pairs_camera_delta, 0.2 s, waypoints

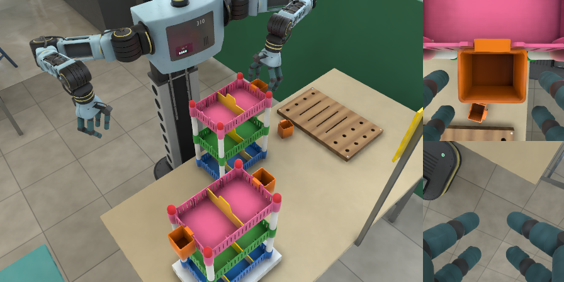R -377 -40 1174, 5 67 74, -40 69 -60, 23, tips 19 -20 131, 19 20 131, -19 20 131, -19 -20 131. L 192 -218 1328, -18 79 58, -64 -54 54, 79, tips 18 47 131, 19 -47 131, -19 -46 131, -19 46 131. Base. Camera 1144, -5 -68 -74

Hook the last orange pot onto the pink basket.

R: position x=+0 y=+1 z=+0 grip=+1 thumb thumb_x=+0 thumb_y=+0 thumb_z=+0 index index_x=+0 index_y=+0 index_z=+0 middle middle_x=+0 middle_y=+0 middle_z=+0 ring ring_x=+0 ring_y=+0 ring_z=+0 | L: position x=-1 y=-1 z=-1 grip=-1 thumb thumb_x=+0 thumb_y=+0 thumb_z=+0 index index_x=+0 index_y=+1 index_z=+0 middle middle_x=+0 middle_y=+0 middle_z=+0 ring ring_x=+0 ring_y=+1 ring_z=+0 | base forward=+0 left=+0 turn_left=+0.0
